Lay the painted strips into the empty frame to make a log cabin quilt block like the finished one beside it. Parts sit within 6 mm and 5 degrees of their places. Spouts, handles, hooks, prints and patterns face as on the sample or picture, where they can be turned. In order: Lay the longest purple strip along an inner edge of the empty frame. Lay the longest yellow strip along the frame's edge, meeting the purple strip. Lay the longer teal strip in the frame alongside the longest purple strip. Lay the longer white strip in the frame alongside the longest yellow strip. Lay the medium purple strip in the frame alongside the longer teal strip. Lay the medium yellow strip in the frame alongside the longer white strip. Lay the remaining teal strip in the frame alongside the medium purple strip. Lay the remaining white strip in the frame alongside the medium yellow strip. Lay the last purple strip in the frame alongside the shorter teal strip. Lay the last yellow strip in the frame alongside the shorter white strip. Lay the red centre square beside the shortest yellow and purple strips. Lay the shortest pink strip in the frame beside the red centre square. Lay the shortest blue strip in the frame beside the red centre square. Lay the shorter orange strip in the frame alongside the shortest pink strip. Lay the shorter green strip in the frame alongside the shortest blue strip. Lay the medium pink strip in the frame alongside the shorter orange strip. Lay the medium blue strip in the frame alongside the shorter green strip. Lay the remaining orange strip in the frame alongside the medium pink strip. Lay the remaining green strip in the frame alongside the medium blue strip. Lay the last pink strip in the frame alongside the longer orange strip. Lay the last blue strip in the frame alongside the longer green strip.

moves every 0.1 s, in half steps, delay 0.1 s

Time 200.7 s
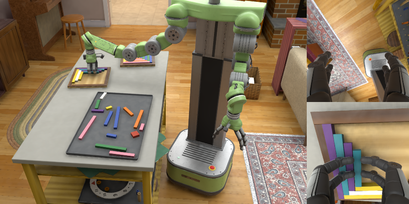C534 R392755717500600500501500400012t518485630i518513630m482514630r482485630e464706693 L593753532500600500420501560126t518574647i518426647m482426647r482574647e615710604

hold
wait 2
Rt500502499i500497499m500496498r500504498
Rt500501500i500499500m500499500r500501500
Rt500499500i500501500m500501500r500499500
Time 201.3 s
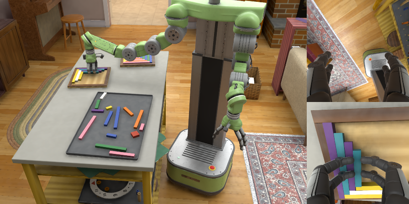C534 R392755717500600500501500400012t518485630i518513630m482514630r482485630e464705693 L593753532500600500420501560126t518574647i518426647m482426647r482574647e615710604

R502494502t500498500i500502500m500502500r500498500
R502484502t500497500i500503500m500503500r500497500
R504472500t500496500i500506500m500506500r500495500
R507460489498496502500
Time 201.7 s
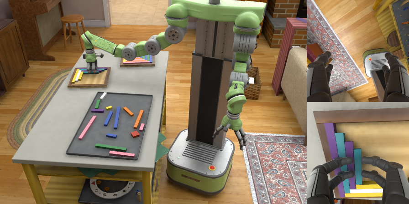C534 R392753718500600500501500400017t518483630i518516630m482516630r482483630e464705693 L593753532500600500420501560126t518574647i518426647m482426647r482574647e615710604

R514452478498490500500
R523452457500478500500t500499501
R532456434500466500500
R542468408500454498500
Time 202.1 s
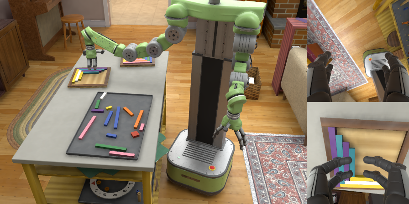C534 R395744711499600500512500401024t518480630i518520630m482520630r482480630e465705691 L593753533500600500420501560126t518574647i518426647m482426647r482574647e615710604

R548476394500446498500
R553488385500442498500
R557496383500440498500
R557500383500440498500
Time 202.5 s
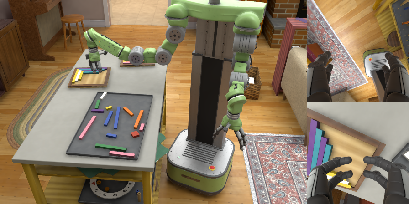C534 R404740689499600500548501412024t518480631i518520630m482520630r482480630e474706680 L593753532500600500420501560126t518574647i518426647m482426647r482574647e615710604

R555500383500440498500
R554500381500440498500
R554500381500440498500
R551500389500444498500
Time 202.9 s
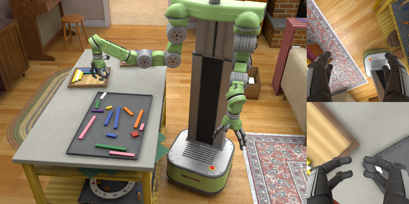C534 R415740664498600501580502440024t518480631i518520630m482520630r482480630e486706669 L593753532501600500420501560126t518574647i518426647m482426647r482574647e615710604

R545500402498450498500
R535500423498460498500
R526500447500472498500
R515500474500486498500
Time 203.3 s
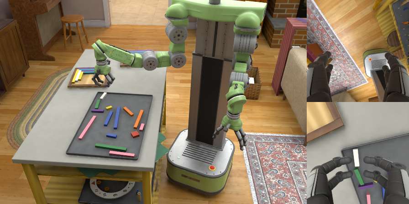C534 R423740646499600500595501469024t518480631i518520630m482520630r482480630e493706662 L593753532500600500420501560126t518574647i518426647m482426647r482574647e615710604

hold
R502498500
hold
R500502500
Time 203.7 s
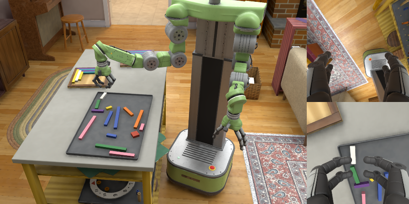C534 R424740643500600500596500472024t518480631i518520630m482520630r482480630e494705660 L593753532500600500420501560126t518574647i518426647m482426647r482574647e615710604

R494520503500498504500
R489540505501498506500e502530502
R487556506501500508500e506536501 Le500498498
R486560504501500508500
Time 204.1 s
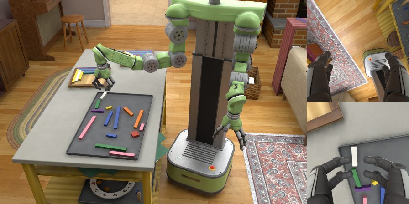C534 R422746644497600501596503473024t518480631i518520630m482520630r482480630e494709660 L593753532500600500420501560126t518574647i518426647m482426647r482574647e615710604

R490552503501500508500
R494540503
R498530502
R500520502500500502500
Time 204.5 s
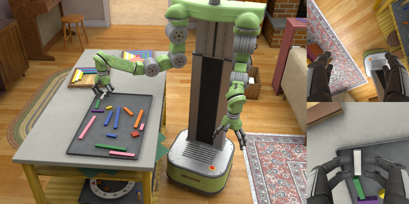C534 R420756644494600501596507473024t518480631i518520630m482520630r482480630e495716661 L593753532500600500420501560126t518574647i518426647m482426647r482574647e615710604

R500508502
hold
R502498500
hold
Rt500503500i500498500m500498500r500502500
Rt500506500i500495500m500495500r500505500
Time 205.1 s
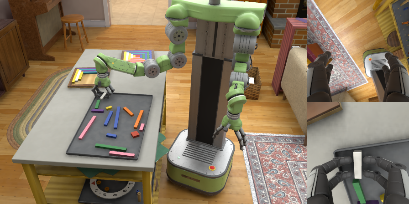C534 R420758644493600502596507473024t518480631i518520630m482520630r482480630e496718661 L593753532500600500420501560126t518574647i518426647m482426647r482574647e615710604

hold
Rt500504500i500495500m500495500r500505500
Rt500499500i500495500m500495500r500505500
Rt500497499i500501500m500498500r500502500
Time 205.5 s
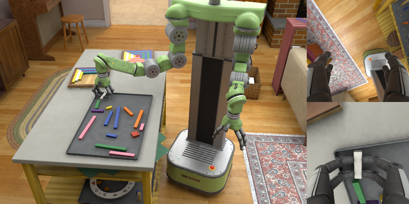C534 R420758644493600502596507473014t518485631i518516631m482515630r482485631e496718661 L593753532500600500420501560126t518574647i518426647m482426647r482574647e615710604

Rt500500498i500497498m500498498r500503498
Rt500504498i500495497m500495497r500506497
R502498502t500506498i500492496m500492496r500508495
R502484502t500503499i500495498m500494498r500506497
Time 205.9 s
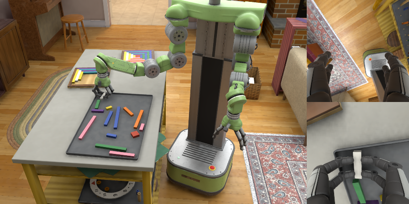C534 R420758644493600502596507473013t518485630i518514630m482515630r482486630e496718661 L593753532500600500420501560126t518574647i518426647m482426647r482574647e615710604

R502470502t500501499i500496498m500496498r500505498
R497452508t500502499i500495498m500495497r500506497
R492440517500498500500m500494497
R480438537500496498500t500503498i500494497m500493496r500507496
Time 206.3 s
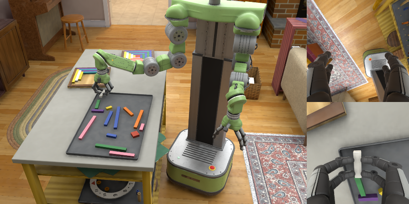C534 R419751645493600502596508473012t518485630i518514630m482514630r482486630e495715661 L593753532500600500420501560126t518574647i518426647m482426647r482574647e615710604

R470444556500492498500r500508496
R457458576500490498500
R448468589500488498500
R443482597500488496500
